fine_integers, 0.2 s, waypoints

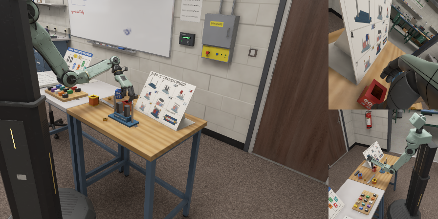R 386 -455 975, 0 0 -100, -71 -70 0, 70, tips 19 12 148, 31 100 150, 8 101 150, -13 48 80. Base. Camera -1127 -687 1569, 92 -2 -40, 1 -100 7
38645,-45543,97518,28975,-12083,-56,6963,1930,1173,14842,3057,10042,14973,826,10051,14977,-1329,4847,7978,0,0,0

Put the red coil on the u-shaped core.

38780,-45804,97105,28870,-12336,-58,6948,1948,1105,14849,3057,10049,14955,826,10031,14974,-1330,4880,8014,0,0,-4
